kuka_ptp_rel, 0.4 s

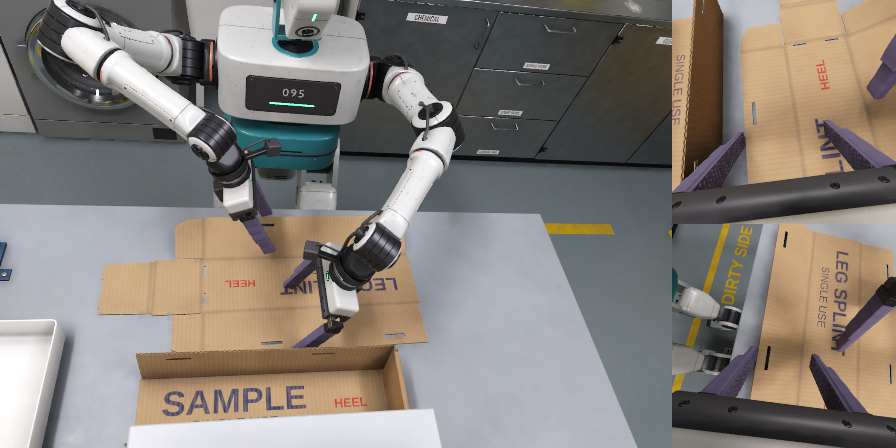R joints 136 32 -124 106 -42 56 -41, 424 -51 911, 3 39 -92, 100 5 6, 86. L joints 114 7 -126 49 -29 70 -59, 601 5 878, 2 -42 -91, -100 -6 1, 128. Torso joints 195. Base. Camera 1046 -98 1775, -59 18 -79, 8 98 16

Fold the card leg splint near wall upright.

R: PTP_REL {A1 3.30, A2 1.99, A3 -1.16, A4 6.50, A5 0.86, A6 -1.64, A7 2.83}
R: GRIP(82.0)
L: PTP_REL {A1 -0.08, A2 -0.04, A3 -0.05, A4 0.11, A5 -0.06, A6 -0.19, A7 0.05}
SET_torso({t1 1.5})
SET_base({forward 0.3, left 0.1, turn_left 0.02})
